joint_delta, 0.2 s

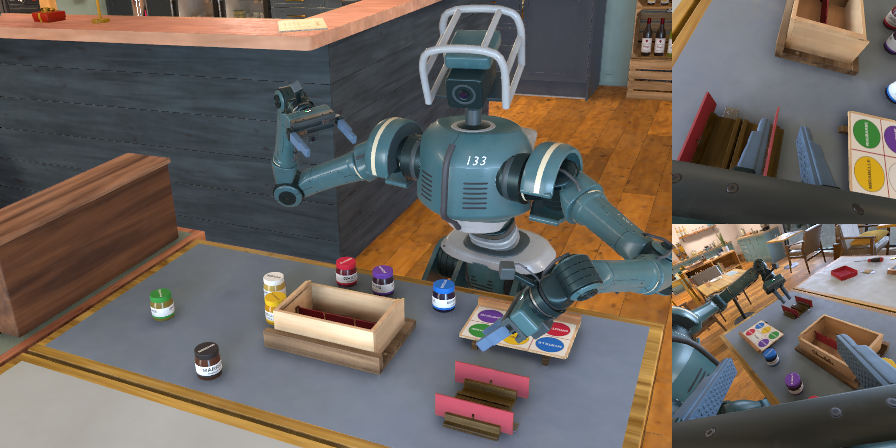R joints 32 59 30 131 -53 85 1, 289 -225 330, 35 88 -33, 92 -39 -7, 110. L joints 58 62 -41 85 -68 86 -59, 503 302 111, 14 -68 -72, -98 -20 0, 30. Torso joints 266. Base. Camera 1530 836 840, -70 -59 -40, -63 78 -5

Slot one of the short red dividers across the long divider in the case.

L482516505455510516440500 B500500500
